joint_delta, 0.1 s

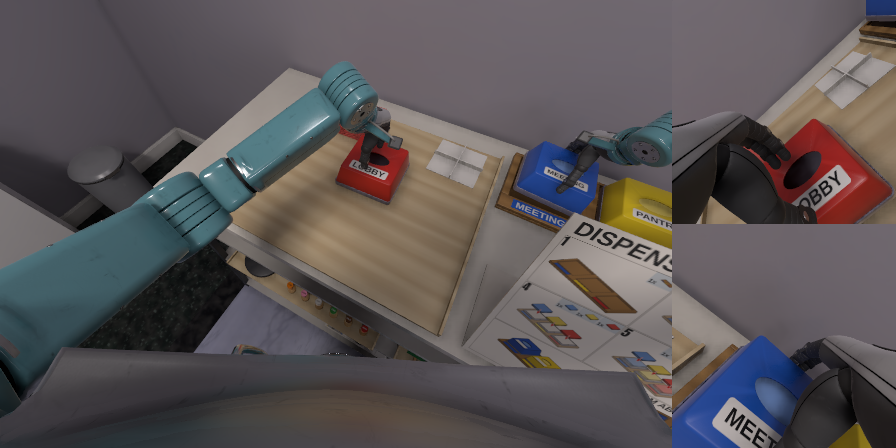R joints 95 61 -122 71 65 -31 65, 576 -512 80, 5 8 -100, 87 -49 1, 96, tips 16 -23 117, 21 115 119, 4 115 120. L joints 59 -2 -53 72 24 -74 28, 571 -59 121, 0 0 -100, -90 43 0, 56, tips 15 -11 125, 21 -82 125, 4 -83 125. Torso joints 346. Base. Camera 123 2 565, 51 2 -86, 4 -100 0

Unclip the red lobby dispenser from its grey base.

R485492502482505514496500t500514505i499489504m500494502 L500500500501500500500499t500500500i500500500m500500500 B500500500
